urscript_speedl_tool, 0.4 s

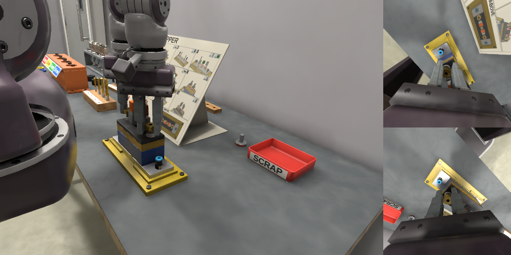R -73 203 431, 1 100 2, -100 1 6, 22. L -136 203 536, 0 100 0, 100 0 -5, 22. Base. Camera 317, 3 42 91, 100 -6 0

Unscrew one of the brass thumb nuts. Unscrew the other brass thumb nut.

speedl(in_tool([-0.008, -0.019, -0.001, -0.04, 0.00, -1.94]), a=5) # right
rq_move(255) # right
speedl(in_tool([-0.007, -0.019, 0.001, -0.01, 0.02, -1.94]), a=5) # left
rq_move(255) # left
set_base([0.000, 0.000, 0.000])
